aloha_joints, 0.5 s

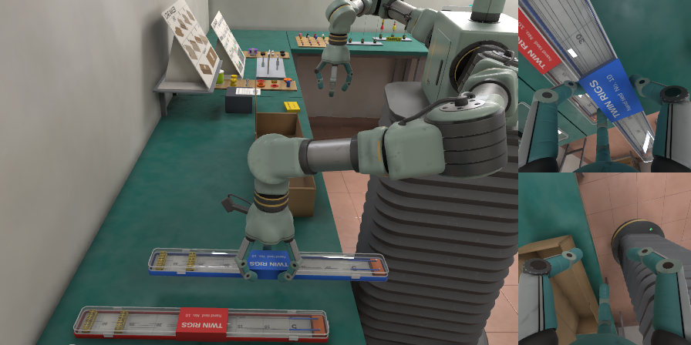R joints 108 64 -104 134 -116 104 66, 353 -283 990, 0 -1 -100, -86 51 0, 74, tips 0 -45 147, 39 23 147, -39 22 146. L joints 104 72 -122 92 -111 84 -86, 442 507 884, 1 0 -100, 18 -98 0, 61, tips 0 48 147, 27 -21 145, -27 -21 145. Torso joints 369. Base. Camera 363 1088 1436, 15 -85 -50, -98 -18 2
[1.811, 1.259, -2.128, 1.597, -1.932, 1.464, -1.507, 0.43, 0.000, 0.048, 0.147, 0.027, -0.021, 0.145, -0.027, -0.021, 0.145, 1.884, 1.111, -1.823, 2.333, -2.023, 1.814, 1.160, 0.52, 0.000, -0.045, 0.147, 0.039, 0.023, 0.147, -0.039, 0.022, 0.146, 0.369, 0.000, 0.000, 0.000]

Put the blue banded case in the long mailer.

[1.915, 1.356, -2.052, 2.109, -2.102, 1.694, -0.927, 0.33, 0.000, 0.036, 0.145, 0.028, -0.013, 0.144, -0.028, -0.013, 0.144, 1.882, 1.109, -1.824, 2.326, -2.023, 1.813, 1.157, 0.52, 0.000, -0.045, 0.147, 0.039, 0.023, 0.147, -0.039, 0.022, 0.146, 0.369, 0.000, 0.000, 0.000]
